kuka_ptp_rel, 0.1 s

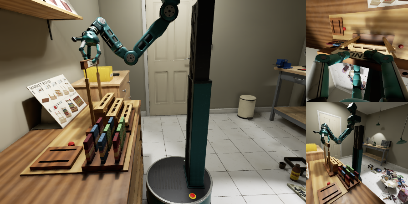R joints -3 38 108 54 -105 158, 521 162 394, 0 34 -94, -45 -84 -30, 33, tips 0 -29 150, 25 15 154, -13 8 152. Torso joints 807. Base. Camera 132 1127 472, 5 -95 -32, -100 -4 -3

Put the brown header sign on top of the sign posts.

PTP_REL {A1 -0.05, A2 -0.38, A3 -0.13, A4 -0.14, A5 0.32, A6 -0.41}
GRIP(17.9)
